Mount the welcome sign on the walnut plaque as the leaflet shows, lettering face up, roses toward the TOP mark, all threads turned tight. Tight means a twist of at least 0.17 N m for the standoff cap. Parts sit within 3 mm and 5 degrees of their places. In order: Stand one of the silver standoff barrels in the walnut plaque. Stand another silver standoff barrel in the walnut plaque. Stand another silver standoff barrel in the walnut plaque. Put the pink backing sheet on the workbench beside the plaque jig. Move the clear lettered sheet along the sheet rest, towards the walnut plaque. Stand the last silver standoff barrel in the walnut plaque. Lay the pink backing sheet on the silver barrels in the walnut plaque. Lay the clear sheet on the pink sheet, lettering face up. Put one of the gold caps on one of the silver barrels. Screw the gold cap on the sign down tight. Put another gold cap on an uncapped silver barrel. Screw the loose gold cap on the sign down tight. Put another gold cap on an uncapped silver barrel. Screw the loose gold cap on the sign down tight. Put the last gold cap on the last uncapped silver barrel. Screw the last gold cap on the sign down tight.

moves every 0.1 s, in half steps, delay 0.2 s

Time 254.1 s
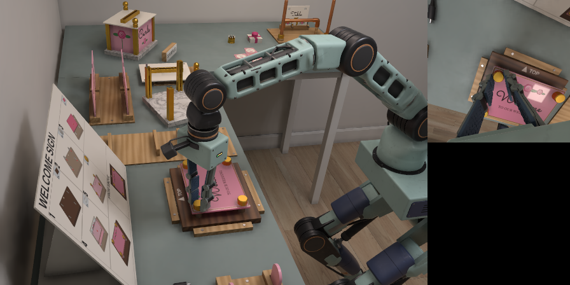C535 R504676443500600500426500567024e583598480

R500500500500500500500
hold
R500496500
R502476500
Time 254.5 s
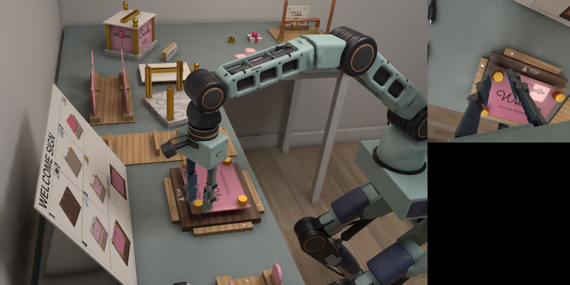C535 R504675443500600500427500568038e583598480

R502452500
R507432504
R513422507
R519420508
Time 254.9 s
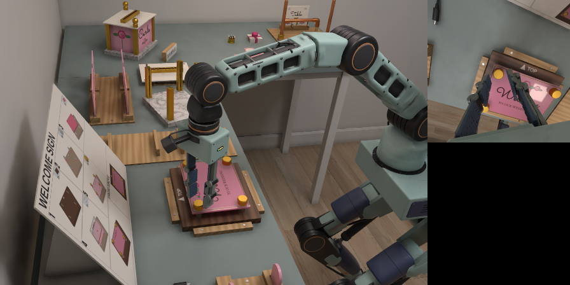C535 R504670443500600500427500568038e583597480

R521424509
R518444510
R513460507
R507480504
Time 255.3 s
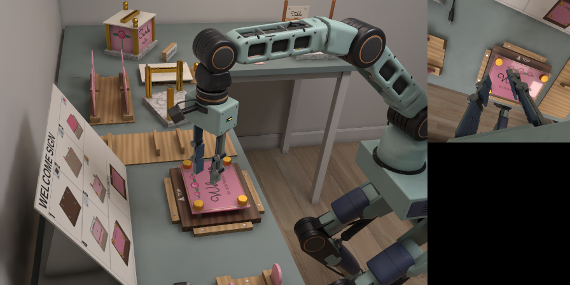C535 R508653444500600500426500568038e587593482

hold
hold
hold
hold
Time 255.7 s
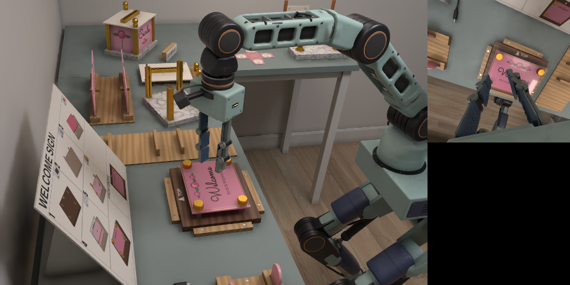C535 R510648445500600500426500568038e588591482

hold
hold
hold
hold
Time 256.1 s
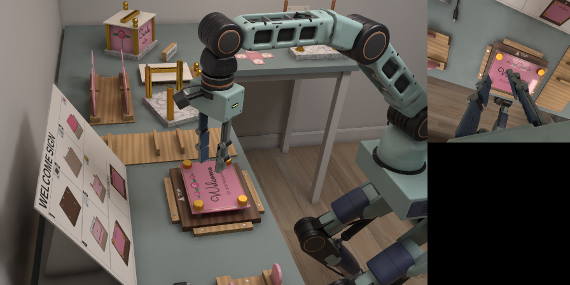C535 R510648445500600500426500568038e588591482

hold
hold
hold
hold
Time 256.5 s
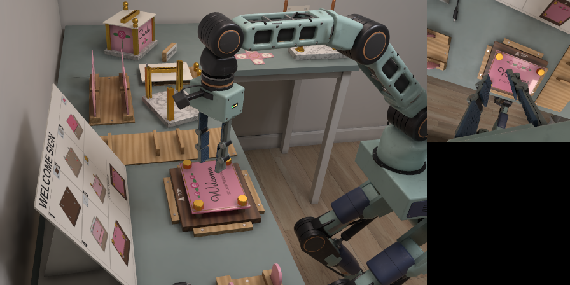C535 R510648445500600500426500568038e588591482

done
